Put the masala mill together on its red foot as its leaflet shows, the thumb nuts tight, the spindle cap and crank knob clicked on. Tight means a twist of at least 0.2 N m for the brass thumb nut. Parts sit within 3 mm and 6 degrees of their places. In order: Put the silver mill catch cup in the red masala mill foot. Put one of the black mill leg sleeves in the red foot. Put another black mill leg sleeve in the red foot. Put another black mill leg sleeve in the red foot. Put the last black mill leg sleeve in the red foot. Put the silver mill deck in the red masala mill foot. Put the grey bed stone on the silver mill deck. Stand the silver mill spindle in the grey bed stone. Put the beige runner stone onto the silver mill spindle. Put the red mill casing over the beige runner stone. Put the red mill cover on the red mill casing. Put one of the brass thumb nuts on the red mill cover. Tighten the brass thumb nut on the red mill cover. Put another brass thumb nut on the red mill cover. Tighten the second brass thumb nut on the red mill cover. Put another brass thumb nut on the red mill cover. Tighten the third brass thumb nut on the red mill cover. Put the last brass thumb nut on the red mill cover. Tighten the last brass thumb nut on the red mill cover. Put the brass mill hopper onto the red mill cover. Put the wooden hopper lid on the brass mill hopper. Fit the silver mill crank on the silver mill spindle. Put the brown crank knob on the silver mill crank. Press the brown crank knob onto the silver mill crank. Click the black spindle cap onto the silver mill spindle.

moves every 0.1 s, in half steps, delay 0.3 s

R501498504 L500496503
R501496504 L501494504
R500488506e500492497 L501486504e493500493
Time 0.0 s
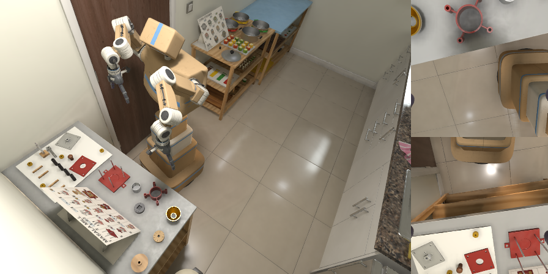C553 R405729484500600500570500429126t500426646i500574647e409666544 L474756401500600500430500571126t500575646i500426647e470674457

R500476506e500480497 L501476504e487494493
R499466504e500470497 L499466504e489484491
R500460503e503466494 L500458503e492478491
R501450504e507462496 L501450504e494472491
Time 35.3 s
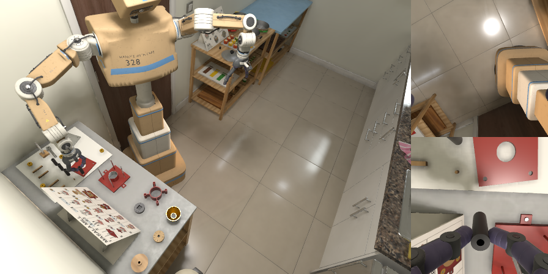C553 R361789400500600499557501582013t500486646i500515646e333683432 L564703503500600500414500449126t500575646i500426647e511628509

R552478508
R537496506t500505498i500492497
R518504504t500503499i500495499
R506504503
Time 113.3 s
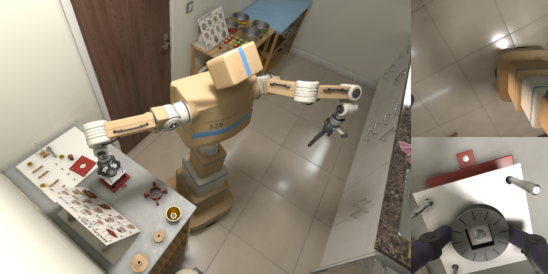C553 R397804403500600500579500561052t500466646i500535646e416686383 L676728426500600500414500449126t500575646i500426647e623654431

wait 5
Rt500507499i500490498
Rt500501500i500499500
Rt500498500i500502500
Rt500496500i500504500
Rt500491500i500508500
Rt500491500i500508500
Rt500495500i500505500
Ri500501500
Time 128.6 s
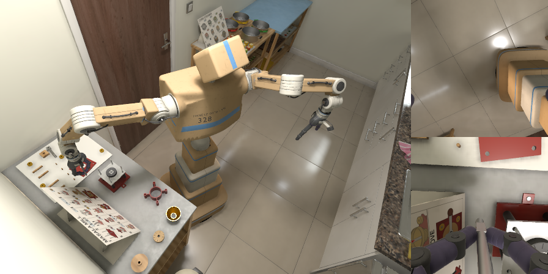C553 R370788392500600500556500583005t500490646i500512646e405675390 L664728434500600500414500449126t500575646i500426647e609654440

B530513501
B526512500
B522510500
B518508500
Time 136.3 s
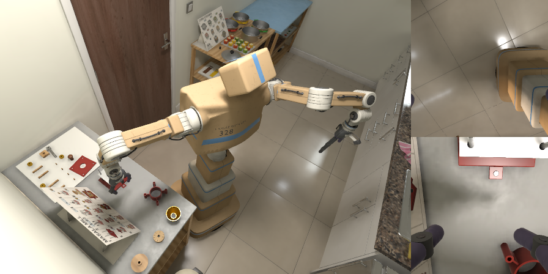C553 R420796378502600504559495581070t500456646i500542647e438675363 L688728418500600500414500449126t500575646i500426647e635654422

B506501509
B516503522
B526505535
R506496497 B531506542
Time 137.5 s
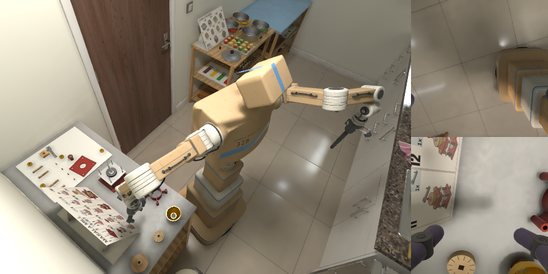C553 R446796344501600505544495590070t500456646i500542647e466675332 L704728429500600500424500435126t500575646i500426647e650653424

hold
hold
hold
R513506493497502497500 L499498504
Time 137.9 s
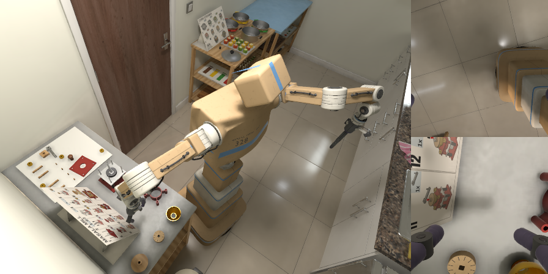C553 R446796344501600505544496590070t500456646i500542647e467675332 L704728428500600500424500435126t500575646i500426647e651654425

R530514479493504493500
R546524469490506487500
R554532461487510484500
R560540458485512481500
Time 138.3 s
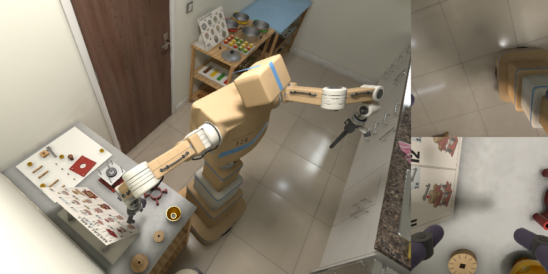C553 R448797343502600503545496589070t500456646i500542647e466675332 L703728429500600500424500435126t500575646i500426647e651654424

R559542457482512479500
R557542458483510480500
R556540463485510481500
R546532469489508486500
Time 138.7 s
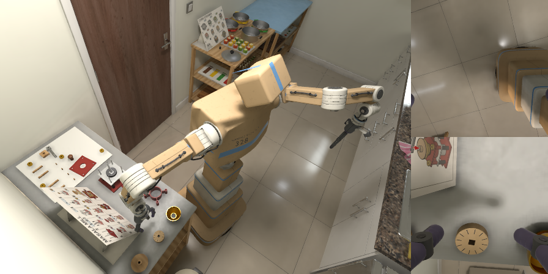C553 R460806333515599493551498586070t500456646i500542647e463681333 L704728428500600500424500435126t500575646i500426647e651654424

R533520476492506491500
R516508490
hold
hold
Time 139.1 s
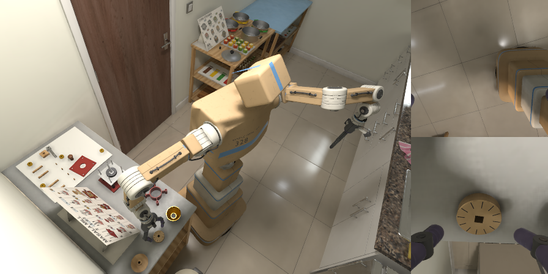C553 R471814325526595483556499583070t500456646i500542647e459691336 L703728429500600500424500435126t500575646i500426647e651654424

hold
R501514504
R501532504
R501538504
R500532503500500500500
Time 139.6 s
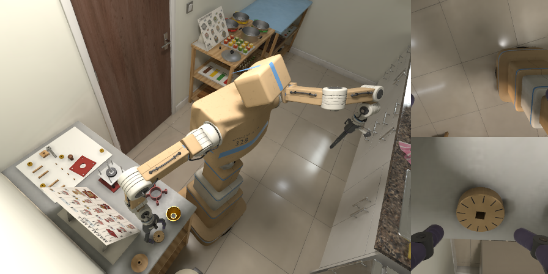C553 R472815324526595482557500582070t500456646i500542647e458692336 L704728429500600500424500435126t500575646i500426647e651654424

R500518503
hold
hold
hold
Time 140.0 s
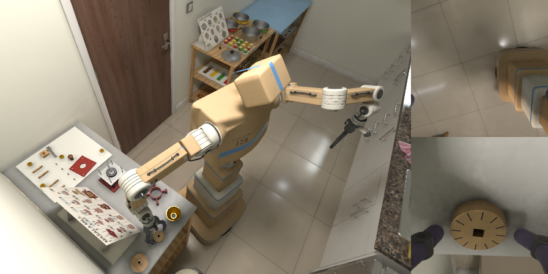C553 R472823324527595482557500582070t500456646i500542647e457700338 L703728428500600500424500435126t500575646i500426647e651654424

Rt500505500i500495500
hold
Rt500505500i500495500
Rt500505500i500495500
Rt500505500i500495500
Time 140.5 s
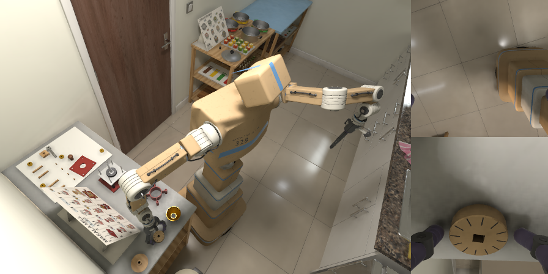C553 R472824324527595482557500582068t500457646i500542647e457701338 L704728429500600500424500435126t500575646i500426647e651654424

Rt500505500i500495500
Rt500501500i500499500
Rt500505499i500492499
Rt500509498i500486497
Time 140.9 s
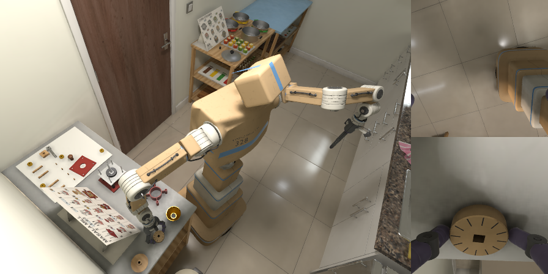C553 R472824324527595482557500582055t500464646i500535647e457701338 L703728429500600500424500435126t500575646i500426647e651654424

Rt500512498i500482496
hold
Rt500513498i500482496
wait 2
R500474503
R500450503
R500428503
R501412501
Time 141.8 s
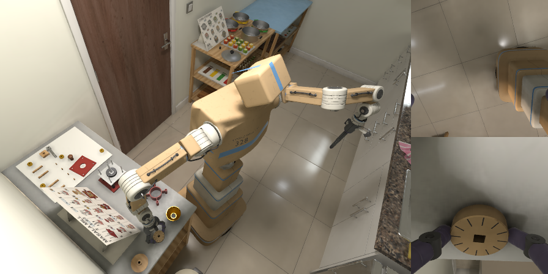C553 R472823324527595482557500582052t500465646i500534647e457701338 L703728429500600500424500435126t500575646i500426647e651654424

R501406501
R500404503
R501406504
R500410503
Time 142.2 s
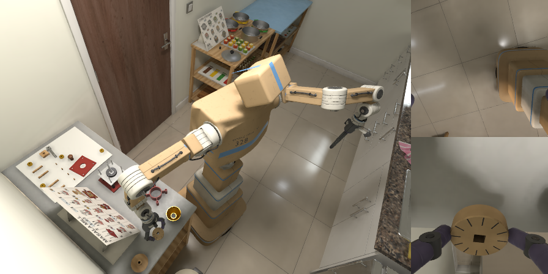C553 R472807324526595481557500582052t500465646i500534647e460687335 L704728429500600500424500435126t500575646i500426647e651654424

R500428503
R500448503
R500470503
hold
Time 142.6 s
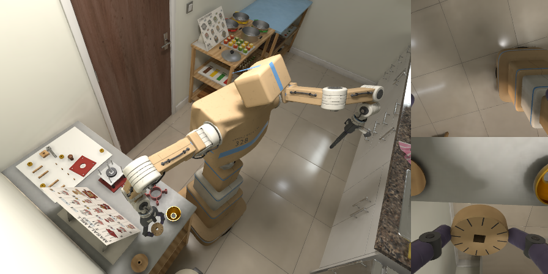C553 R472787324526595481557501582052t500465646i500534647e468669333 L704728429500600500424500435126t500575646i500426647e651654424

hold
hold
hold
B494498498
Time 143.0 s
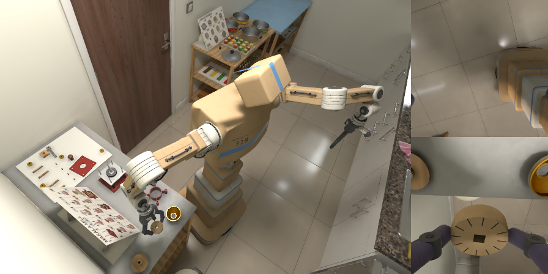C553 R472782324526595482557500582052t500465646i500534647e471663334 L703728429500600500424500435126t500575646i500426647e651654424

B483495493
B471492488
B460490484
B451487480
B445485477
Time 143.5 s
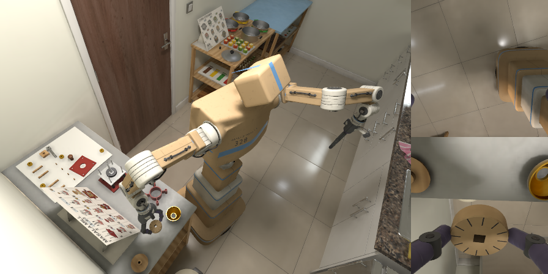C553 R469782326526595482558500582052t500465646i500534647e466663337 L702729428499600500423500436126t500575646i500426647e648654425

B439484475
B440485476
B442485476
B446486478
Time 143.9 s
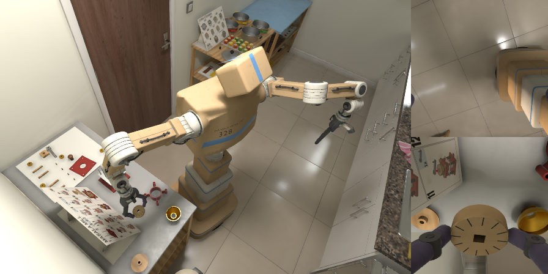C553 R445783345525595480562500578052t500465646i500534647e443663355 L682728433500600500420500441126t500575646i500426647e629654433

B452487481
B462490484
B472492488
B485496494
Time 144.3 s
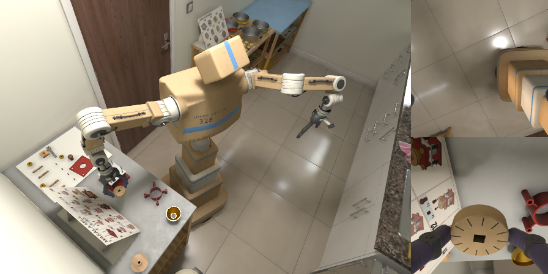C553 R417783369524595478568500573052t500465646i500534647e417663379 L661728440500600500416500447126t500575646i500426647e609654443

hold
hold
hold
hold
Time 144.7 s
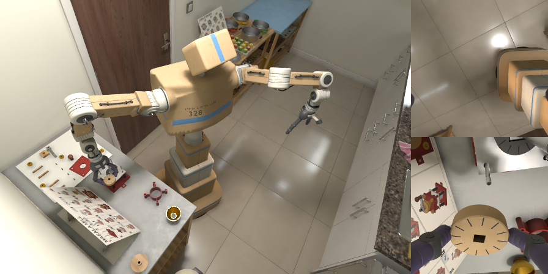C553 R404783382523594477570500571052t500465646i500534647e405663392 L650728445500600500414500450126t500575646i500426647e599654449

hold
hold
hold
hold
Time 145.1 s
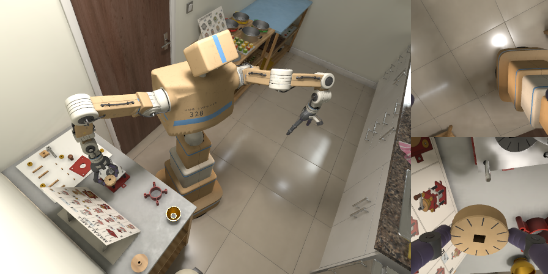C553 R405782381523595477570500571052t500465646i500534647e405663392 L651728444500600500414500450126t500575646i500426647e598654449

hold
hold
R494480520500496500500
R488462537500490500500
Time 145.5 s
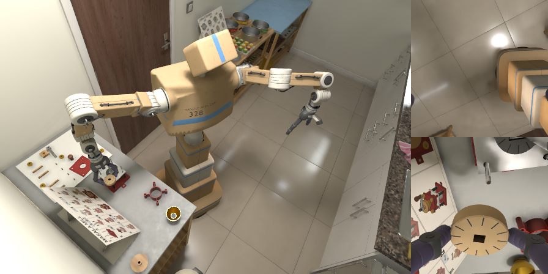C553 R405783382523595477570500571052t500465646i500534647e405663392 L651728444500600500414500450126t500575646i500426647e598654449

R481444552500484500500
R478438563500480500500
R478450569500480500500
R477468568500480500500
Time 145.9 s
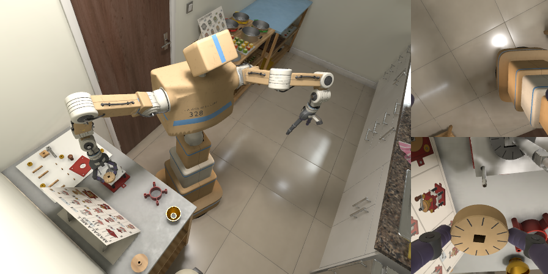C553 R404779385524595478568500574052t500465646i500534647e406661393 L650728444500600500414500450126t500575646i500426647e598654449

R479490556501484499500
R484506541501490499500
R493508524
R498504510
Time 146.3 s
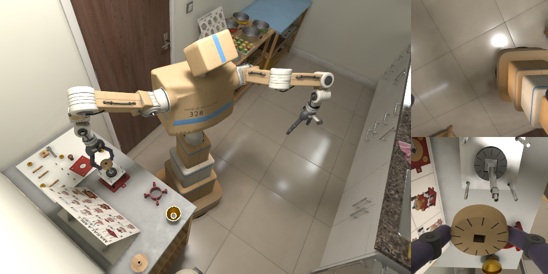C553 R399769399526595482556501583052t500465646i500534647e406656396 L651728444500600500414500450126t500575646i500426647e598654449

R501500504
hold
hold
R500498503
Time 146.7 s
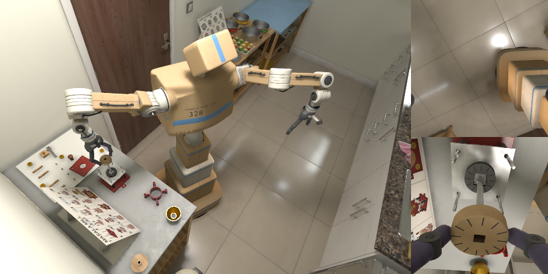C553 R396770404527595483552500585052t500465646i500534647e403659397 L650728444500600500414500450126t500575646i500426647e598654449

hold
R500500503
R500502503
R501504501
